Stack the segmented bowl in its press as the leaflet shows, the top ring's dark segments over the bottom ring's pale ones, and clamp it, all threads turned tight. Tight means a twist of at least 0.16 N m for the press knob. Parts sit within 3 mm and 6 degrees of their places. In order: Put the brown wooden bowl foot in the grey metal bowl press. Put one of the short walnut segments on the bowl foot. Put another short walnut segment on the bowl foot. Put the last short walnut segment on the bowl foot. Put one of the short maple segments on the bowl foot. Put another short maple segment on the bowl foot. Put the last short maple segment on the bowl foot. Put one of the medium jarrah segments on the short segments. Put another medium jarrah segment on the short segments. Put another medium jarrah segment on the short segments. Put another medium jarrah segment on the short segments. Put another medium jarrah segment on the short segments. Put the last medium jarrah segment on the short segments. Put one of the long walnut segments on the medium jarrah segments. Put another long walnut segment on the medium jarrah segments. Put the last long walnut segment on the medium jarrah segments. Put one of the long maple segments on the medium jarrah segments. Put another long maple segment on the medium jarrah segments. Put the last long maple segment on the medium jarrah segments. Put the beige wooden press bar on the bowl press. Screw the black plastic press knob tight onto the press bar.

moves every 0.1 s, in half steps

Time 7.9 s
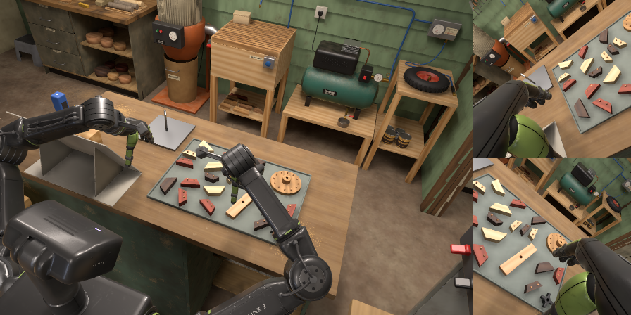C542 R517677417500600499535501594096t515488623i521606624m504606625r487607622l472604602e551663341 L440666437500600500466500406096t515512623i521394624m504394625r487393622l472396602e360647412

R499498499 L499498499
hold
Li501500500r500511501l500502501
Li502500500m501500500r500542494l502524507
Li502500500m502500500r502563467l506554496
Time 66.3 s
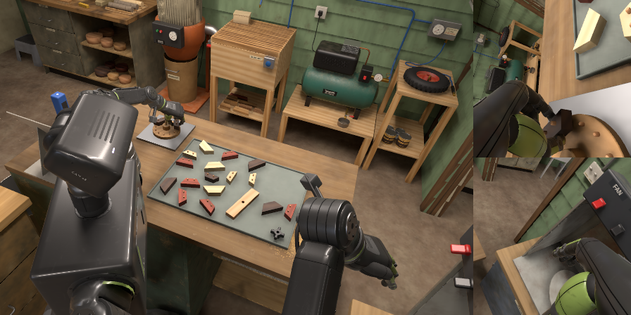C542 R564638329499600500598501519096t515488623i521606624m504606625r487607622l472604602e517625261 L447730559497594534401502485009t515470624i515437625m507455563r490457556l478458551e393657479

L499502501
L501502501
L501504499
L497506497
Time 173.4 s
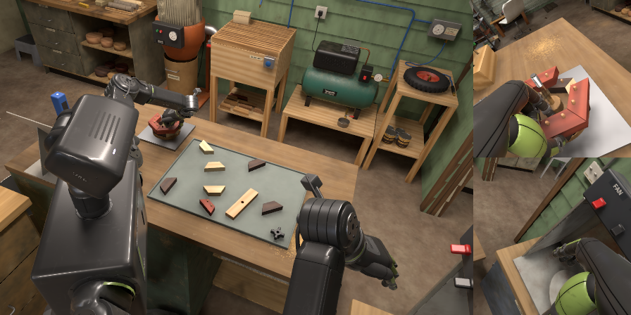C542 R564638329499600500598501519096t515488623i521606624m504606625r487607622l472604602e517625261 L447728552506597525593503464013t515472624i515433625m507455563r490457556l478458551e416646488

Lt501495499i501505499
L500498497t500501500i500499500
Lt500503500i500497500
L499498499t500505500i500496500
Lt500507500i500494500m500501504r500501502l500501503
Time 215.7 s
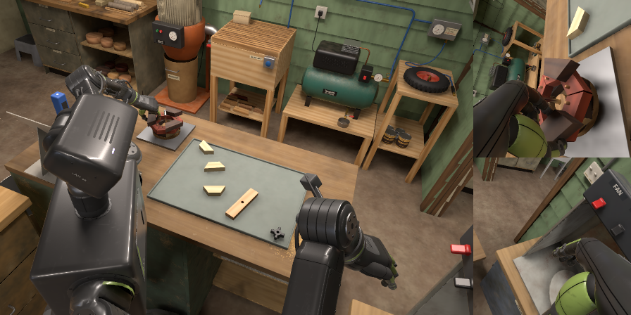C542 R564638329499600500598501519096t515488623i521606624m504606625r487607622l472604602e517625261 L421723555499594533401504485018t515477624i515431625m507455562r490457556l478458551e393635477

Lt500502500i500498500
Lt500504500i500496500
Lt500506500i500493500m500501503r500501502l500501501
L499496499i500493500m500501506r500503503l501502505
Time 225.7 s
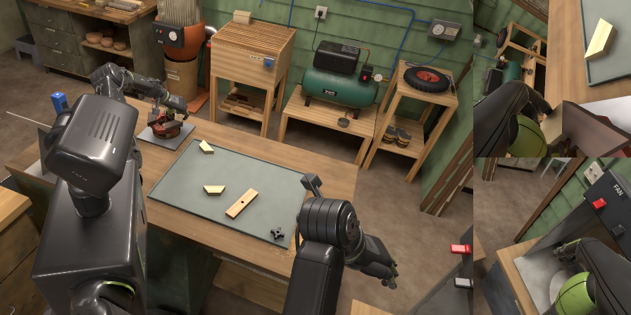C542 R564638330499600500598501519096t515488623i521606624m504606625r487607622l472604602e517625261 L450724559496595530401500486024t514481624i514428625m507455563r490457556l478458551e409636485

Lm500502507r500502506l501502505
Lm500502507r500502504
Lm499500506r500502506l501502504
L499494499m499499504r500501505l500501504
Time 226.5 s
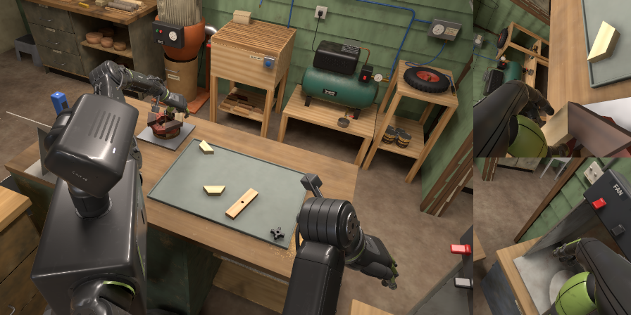C542 R564638329499600500598501519096t515488623i521606624m504606625r487607622l472604602e517625261 L450721559496595530401500486029t514484624i514423625m506457574r490460566l478461559e408633484

L507440487500506500500t501499500i501501500
L528446463501518499500
L550466434501532499500
L565482411500544497500
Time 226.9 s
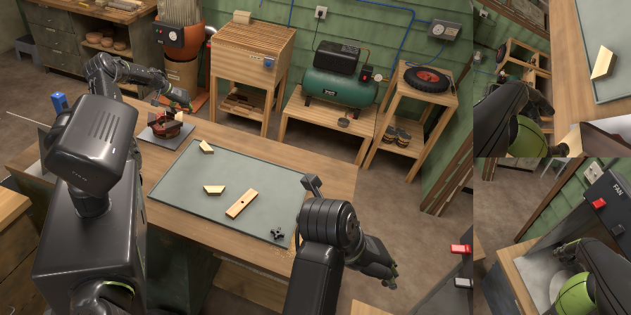C542 R564638329499600500598501519096t515488623i521606624m504606625r487607622l472604602e517625261 L455711554499595531400500496028t515483624i515424625m506457574r490460566l478461559e406625481

L569494402499550499500
L568502397499552499500e492500497
L565506394499552499500
L560508391500552497500
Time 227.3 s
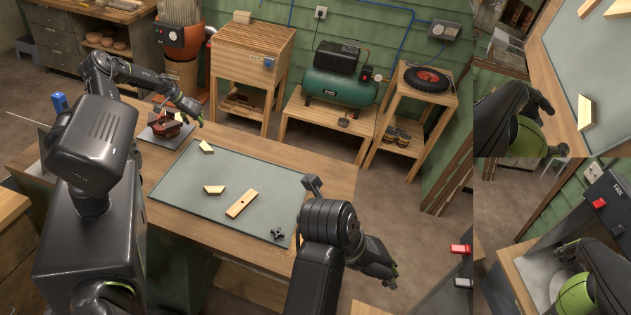C542 R564638329499600500598501519096t515488623i521606624m504606625r487607622l472604602e517625261 L472711530513595529407502537028t515483624i515424625m506457574r490460566l478461559e405623479

L556512387499554499500
L551514388499554499500
L546518385497556497500
L540522385497556497500
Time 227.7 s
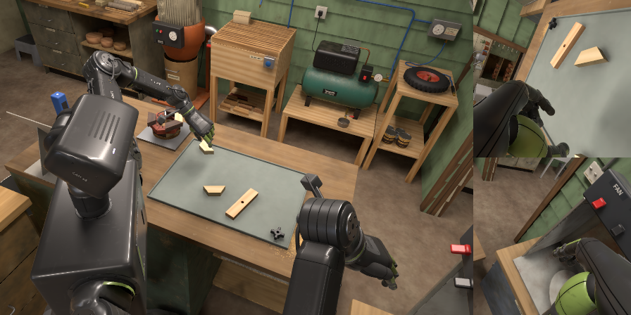C542 R564638329499600500598501519096t515488623i521606624m504606625r487607622l472604602e517625261 L484714505525595520430503571028t515483624i515424625m506457574r490460566l478461559e407625481

L536524386499558499500
L532530385497560500500
L526532390497558500500
L518536406499552499500
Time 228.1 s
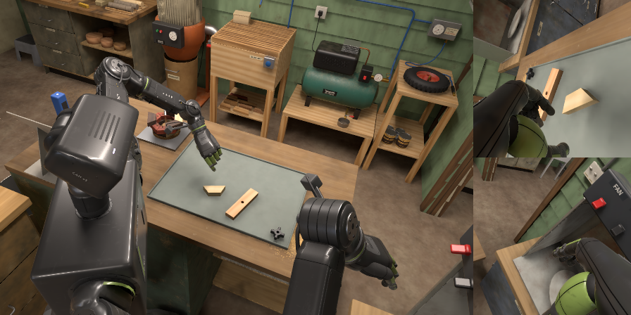C542 R564638329499600500598501519096t515488623i521606624m504606625r487607622l472604602e517625261 L492721481531595507467504594028t515483624i515424625m506457574r490460566l478461559e413632485

L514538421499546499500
L507540446499532499500
L502538468497520500500
L499522484
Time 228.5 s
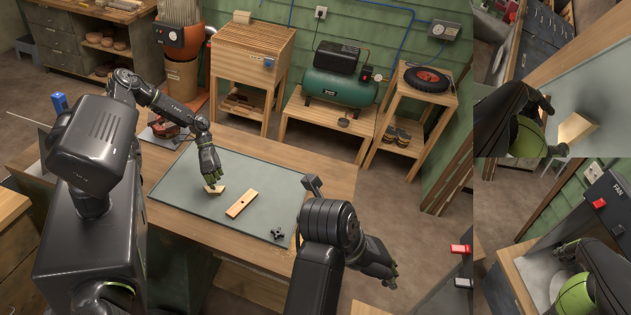C542 R564638329499600500598501519096t515488623i521606624m504606625r487607622l472604602e517625261 L494730468533594497492506600028t515483624i515424625m506457574r490460566l478461559e418643488

L499506493500502500500
hold
hold
L500516497
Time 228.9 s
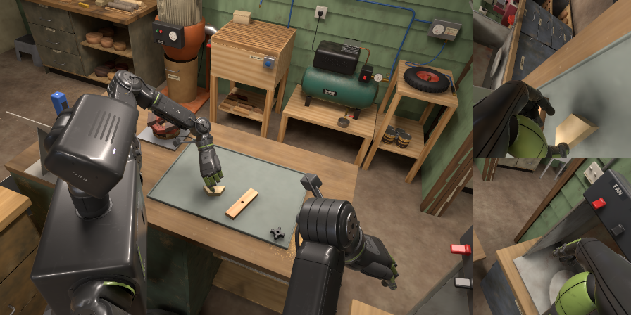C542 R564638329499600500598501519096t515488623i521606624m504606625r487607622l472604602e517625261 L494731467533594497493506600028t515483624i515424625m506457574r490460566l478461559e419644488

L501534499
L500538500
L500532500t500495500i500505500
L499520499
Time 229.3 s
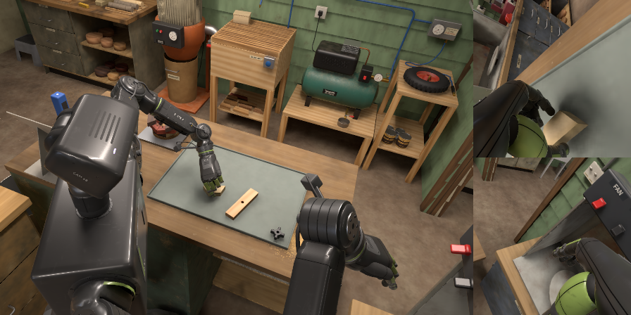C542 R564638329499600500598501519096t515488623i521606624m504606625r487607622l472604602e517625261 L494739467533594497493506600026t515482624i515425625m506457574r490460566l478461559e421649489

Li500505500
Lt500496500i500505500
hold
Lt500499500i500502500
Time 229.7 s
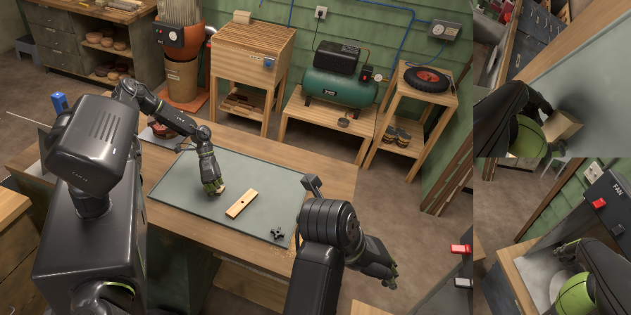C542 R564638329499600500598501519096t515488623i521606624m504606625r487607622l472604602e517625261 L494740467533594497493506600020t515478624i516430626m506457574r490460566l478461559e421650489

Lt500492499i500508498m500500498r500500498l501499499
Lt501486497i502515496m500500497r500500497l501499497
L499494499t501483496i502516495m500500497r500500497
L499478499t501482495i502517495m500500497r500500497l501500497
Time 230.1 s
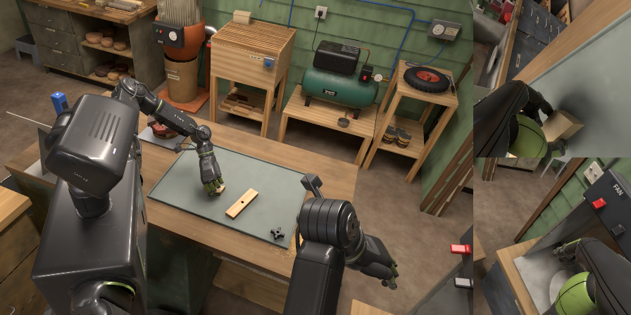C542 R564638329499600500598501519096t515488623i521606624m504606625r487607622l472604602e517625261 L494739468533594497493506600018t515477624i516432625m506457571r490460563l479460557e421650489

L499458499t501482496m500500497r500500497
L500438503500492500500m500500497r500500497l500500498
L503428511500480500500m500500497r500500497l500500498
L508434531500458500500e475446488
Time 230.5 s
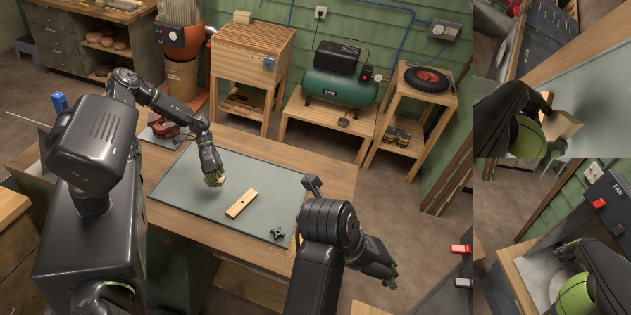C542 R564638329499600500598501519096t515488623i521606624m504606625r487607622l472604602e517625261 L495726470533595501482506598018t515477624i515432625m506456567r490460559l479460554e418641488

L511446553500438500500m500500497r500499497l500499498e468446484
L505458569500426500500e468448481
L496464581500420500500
L488468586501420499500m500499498r499499499l500499499
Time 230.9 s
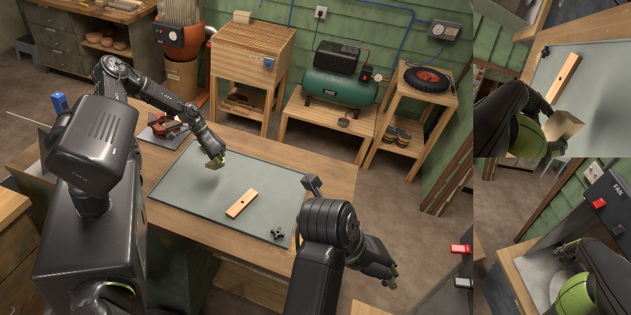C542 R564638329499600500598501519096t515488623i521606624m504606625r487607622l472604602e517625261 L496719484528595515438505578018t515477624i515432625m506457565r490459557l479459552e411629484

L478472590501422499500
L465474594501422499500
L453478596501422499500m500499499r500498499
L439478596500420500500
